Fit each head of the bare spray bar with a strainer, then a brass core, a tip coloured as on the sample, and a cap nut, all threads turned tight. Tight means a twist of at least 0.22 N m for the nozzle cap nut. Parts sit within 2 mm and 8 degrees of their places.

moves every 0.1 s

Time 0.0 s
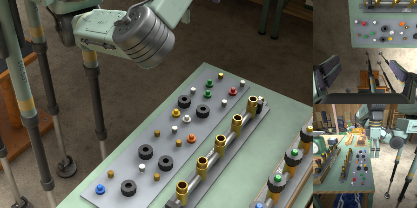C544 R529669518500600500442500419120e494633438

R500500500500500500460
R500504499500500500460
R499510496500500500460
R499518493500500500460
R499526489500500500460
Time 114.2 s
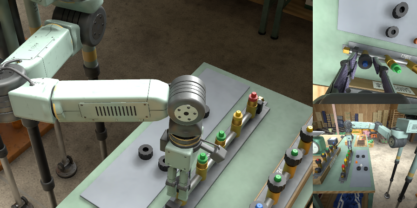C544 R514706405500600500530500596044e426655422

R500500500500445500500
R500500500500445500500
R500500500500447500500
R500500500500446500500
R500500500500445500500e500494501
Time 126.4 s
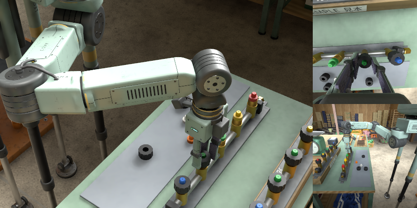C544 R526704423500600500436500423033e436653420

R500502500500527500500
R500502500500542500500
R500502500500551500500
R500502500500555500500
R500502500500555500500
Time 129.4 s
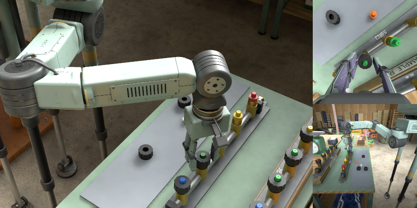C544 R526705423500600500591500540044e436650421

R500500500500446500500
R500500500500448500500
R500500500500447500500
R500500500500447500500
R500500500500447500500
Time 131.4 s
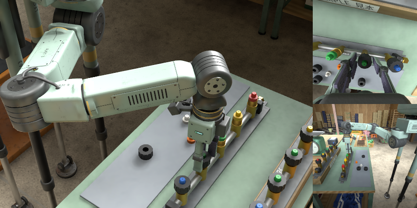C544 R526705423500600500456500410044e437658419

R500500500500488500500
hold
hold
hold
R500500500500500500492
hold
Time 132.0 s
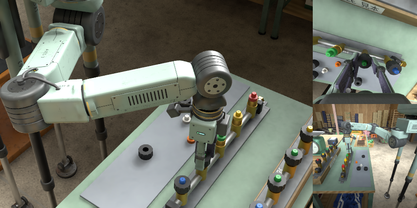C544 R526705423500600500466500406033e437659419

hold
R500500500500514500500
R500500500500529500500
R500500500500541500500
R500500500500550500500
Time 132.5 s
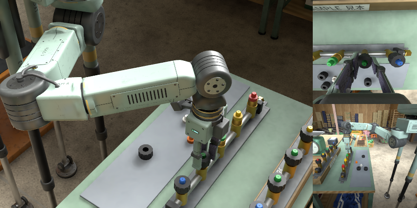C544 R526705423500600500440500420033e437657420

R500500500500553500500
R500500500500555500500
R500500500500556500500
R500500500500555500500
R500500499500554501500
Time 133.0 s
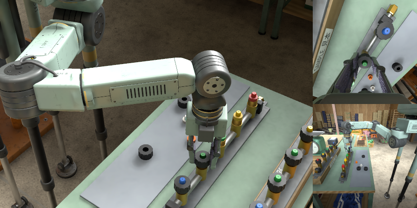C544 R526705423500600500402500520033e436650421

R500500499500555501500
R500500499500554500500
R499500499500554500500
R499500499500554501500
R499500500500555501500e501490503
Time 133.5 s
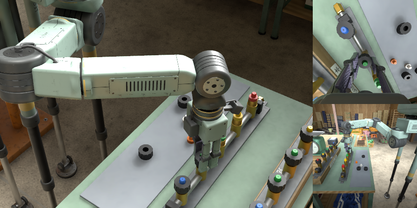C544 R527705423501600500467500594033e436642423

R499500500500556501500e500500500
R499500500500554501500
R499500500500554500500e500500500
R499500500500556500500e500505498
R499500500501555501500
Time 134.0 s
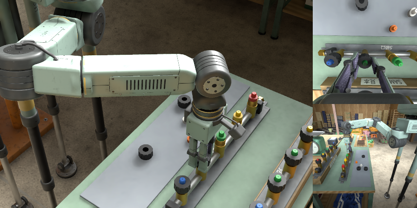C544 R527705423501600500557500582033e436642423

R499500500501554500500e500501500
R499500500500555500500e499501500
R499500501500555500500e500498501
R499500501500554500500e500503499
R499500501500554500500
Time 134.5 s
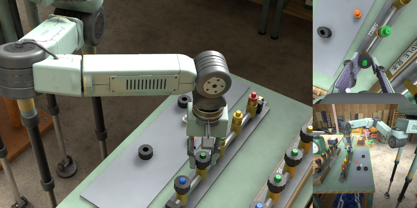C544 R526705423500600500599500483033e436642424

R499500501500549500500e500494502
R499500501500538500511e500506498
R500500501501509500500
R500500501500480500500e500515495
R500500500500460500500
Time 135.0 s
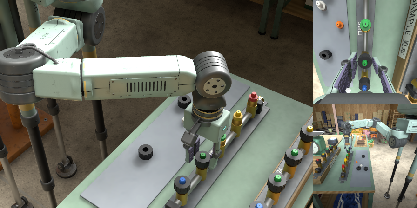C544 R526705423500600500585500448044e436645423

R500501500500450500500
R500500500500447500500
R500500500500446500500
R500500500500445500500
R500500500500445500500
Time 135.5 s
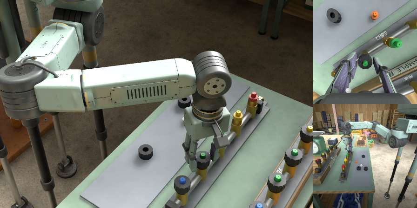C544 R526705423500600500590500544044e436652421

R500500500500446500500
R500500500500446500500
R500500500500446500500
R501500500500445500500
R500500500500446500500
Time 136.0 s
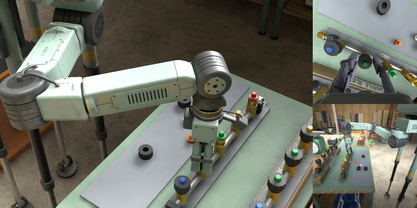C544 R526705423500600500519500598044e437657420

R500500500500446500500e501500500
R500500500500446500500e498495501
R500500500500445500500
R500501500500445500500
R500500500500447500500e500500500
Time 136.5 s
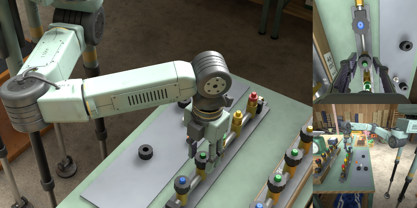C544 R526705423500600500425500566044e437659419

R500500500500447500500e499494501
R500500500500447500500
R500500500500446500500
R500500500500446500500e501502500
R500500500500445500500e500492501
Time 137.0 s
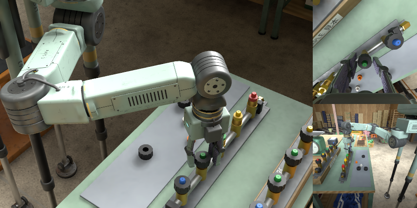C544 R526705423500600500408500461044e437659419

R500500500500446500500
R500500500500451500500
R500501500500459500484
R500499500500474500500
R500500500500488500500
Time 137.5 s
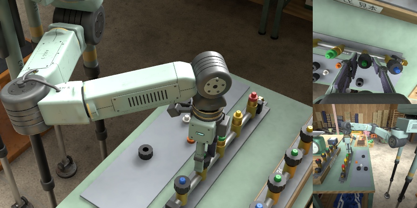C544 R526705423500600500465500406038e437660419

hold
R500501500500499500500
hold
R500501500500500500492
hold
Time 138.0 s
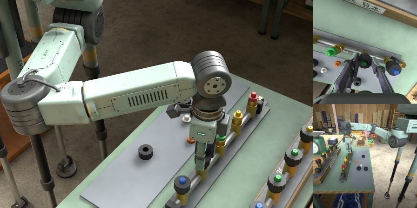C544 R526705423500600500468500405033e437660419

hold
R500501500500514500500
R500501500500530500500
R500501500500542500504
R500501500500549500500
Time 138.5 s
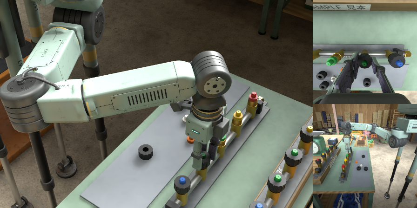C544 R526705423500600500435500424033e437658419

R500501500500554500500
R500501500500554500500
R500501500500554500500
R500501500500555500500
R500501499500554500500e499484504
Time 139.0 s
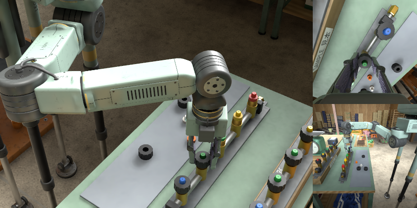C544 R526705423500600500402500518033e436652421

R500501499500554500500
R500501499500554500500
R500501499500555500500
R499501499500555500500
R499501499500554500500
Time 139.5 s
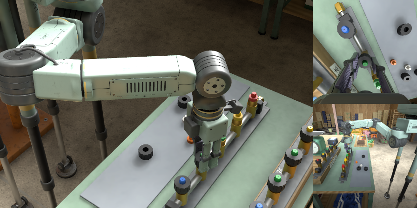C544 R527705423500600500464500593033e436644423

R499501499500555501500e500494502
R499501500500556501500e500501500
R499501500500555500500
R499501500500554500500e500502499
R499501500500554501500
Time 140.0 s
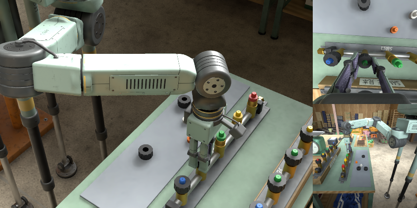C544 R527705423501600500554500584033e436642424

R499501500501555501500e500497501
R499501500501555500500e499505499
R499501500500554500500
R499501501500555500500e499502499
R499501501500553500500e499506498
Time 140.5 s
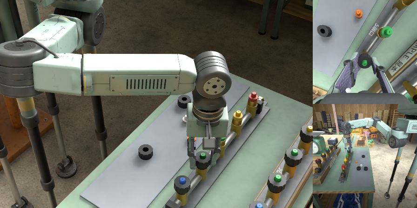C544 R526705423500600500599500485033e436641424

R499501501500547500500
R499501501501536500511
R499501501501509500500
R500500500500480500500
R501499500500461500500
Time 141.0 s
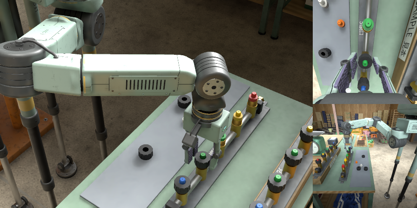C544 R526706423500600500588500452044e436641424

R500500500500451500500
R500500500500447500500e499519494
R500500500500447500500
R500501500500446500500
R500500500500446500500
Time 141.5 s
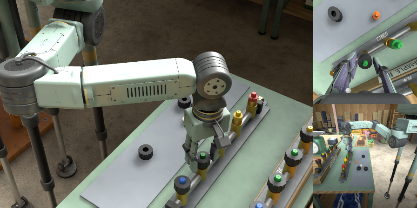C544 R526705423500600500593500538044e436650421

R500500500500447500500
R500500500500446500500
R500500500500446500500
R500500501500446500500
R500500500500446500500
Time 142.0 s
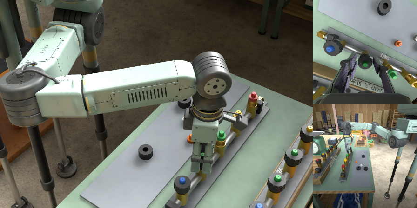C544 R526705423500600500507500600044e437655420

R501500500500445500500
R500500500500445500500
R500500500500447500500e500501500
R500500500500447500500e499495501
R500500500500446500500
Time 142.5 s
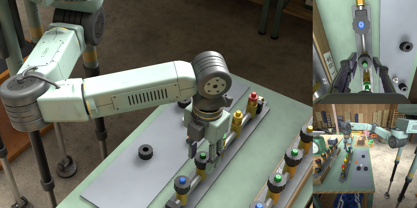C544 R526705423500600500418500557044e437657420

R500500500500447500500
R500501500500446500500e502505499
R500500500500446500500e500493501
R500500500500446500500
R500500500500446500500
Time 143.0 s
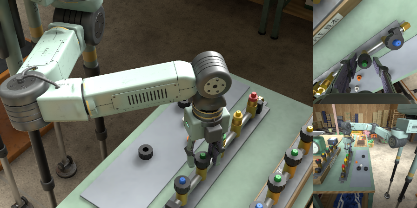C544 R526705423500600500409500460044e437658419

R500501500500448500500
R500500500500451500500
R500500500500460500484
R500500500500474500500
R500500500500488500500
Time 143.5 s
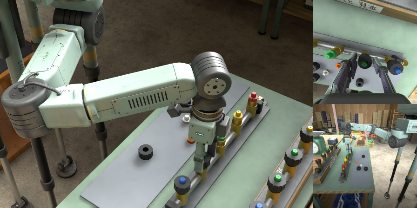C544 R526706423500600500462500408043e437662419

R500500500500496500500
hold
hold
R500500500500500500492
hold
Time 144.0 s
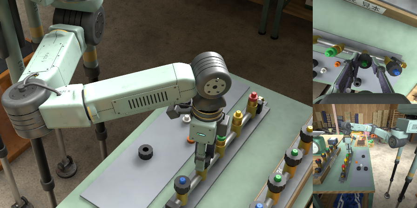C544 R526706423500600500468500405033e438662419

hold
R500500500500514500500
R500500500500529500500
R500500500500541500500
R500500500500549500500
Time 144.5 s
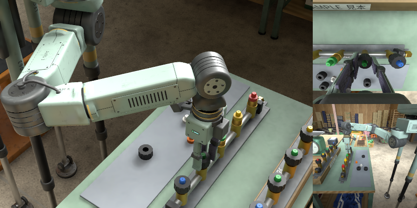C544 R526706423500600500434500425033e437660419

R500500500500552500500
R500500500500554500500
R500500500500554500500
R500500500500554500500
R500500499500553500500
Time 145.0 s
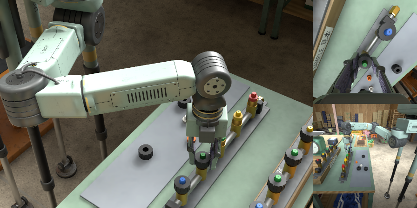C544 R526706423500600500401500515033e436655420

R500500499500553500500
R500500499500554500500
R499500500500553500500
R499500500500554500500
R499500500500553500500
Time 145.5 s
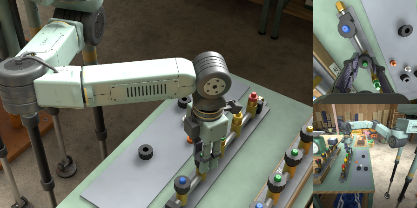C544 R527706423500600500461500592033e436648422

R499500500500553500500
R499500500500555500500
R499500500501554500500
R499500500501554500500e500498501
R499500500501553501500
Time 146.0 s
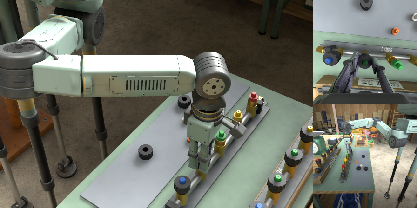C544 R527706423501600500559500581033e436642423

R499500500501553501500e501496501
R499500500500554500500e500503499
R499500501500553500500
R499500501500554500500e500500500
R499500500500553500500e500503499
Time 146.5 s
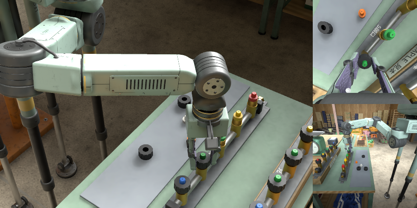C544 R527706423500600499600499494034e436641424

R499500500501548500500
R500500501501541500500e501494502
R499500500500527501500e501499500
R499500500500514501500
Re500503499
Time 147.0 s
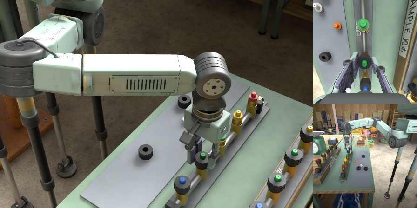C544 R526706423500600500578500438033e436640424

R499500501500502500500
hold
R499500501500501500504
hold
R499500501500500500511
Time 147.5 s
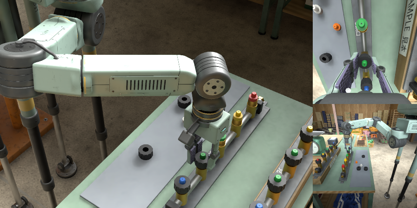C544 R526706423500600500577500436033e436641424

hold
hold
hold
R501499500
R501495500
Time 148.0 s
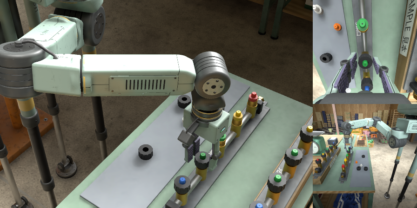C544 R526706423500600500577500436044e436641424

R500489500500498500500
R499481500500490500500
R497477501500479500500
R488481508500466500500
R478489514500457500500e481512500
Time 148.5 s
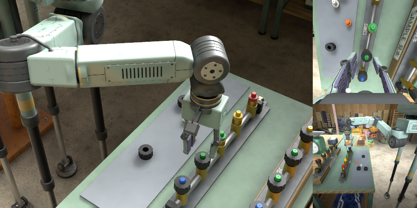C544 R524696424500600500593499464044e433639425

R473501517500453501500
R471511517500451501500
R471516518501451501500
R472516518501452500500
R472517517500452500500
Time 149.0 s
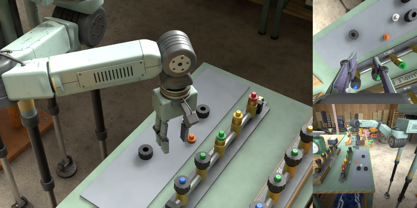C544 R508701434500600500586500551044e419651425

R472518517500451501500
R474519517500452501500
R475519516501452501500e474510511
R481518512501451501500e480509509
R488516507500453500500e489516505
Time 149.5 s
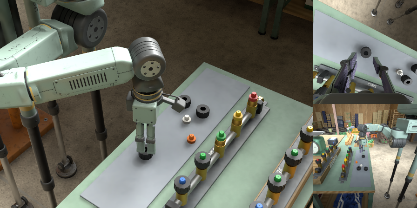C544 R495711442500600500510500600044e406661430

R495512503500462500500
R498506501500473500500
R500502501500486501500
R500501500500495501500
hold
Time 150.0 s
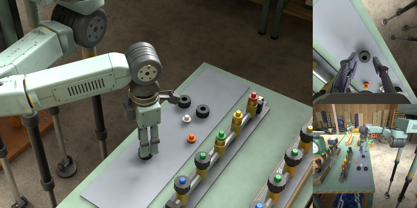C544 R493715443500600500467500594044e405666430

hold
hold
R500506500
R500513499
R500515499
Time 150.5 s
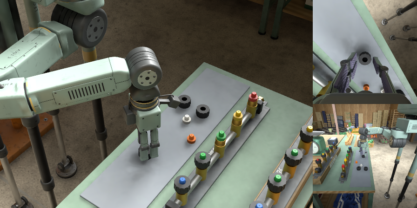C544 R493719443500600500467500594044e405668430

R500513500
R501509501
R501505500500500500484
R500501500
R500499500
